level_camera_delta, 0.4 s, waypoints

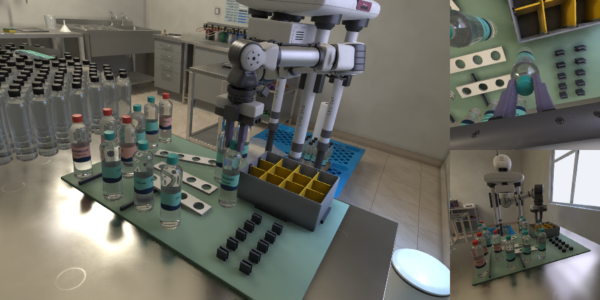R 58 315 697, 0 100 0, 83 0 -56, 25. Base. Camera 513, 5 43 90, 99 -11 0

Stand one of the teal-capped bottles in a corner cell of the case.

R515444484500500500475
